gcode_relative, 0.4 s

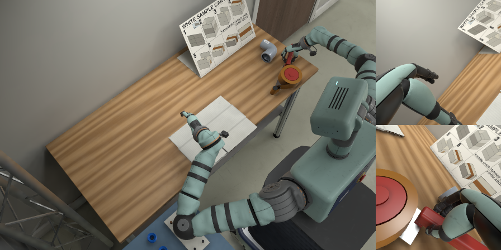R 534 -491 49, -8 15 -99, 88 47 0, 16, tips 11 23 105, 20 51 105, 4 53 105. L 517 201 246, 41 -7 -91, -89 16 -42, 81, tips 13 10 103, 18 -89 104, 3 -89 105. Base. Camera 6 628 1419, 38 -31 -87, -68 -74 -4

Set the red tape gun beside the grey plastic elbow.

T1 G91 G1 X2.8 Y-3.2 Z-17.3 A4.4 B2.1 C-0.1 S1.0
T1 M100 (thumb) 1.1 0.3 -0.1
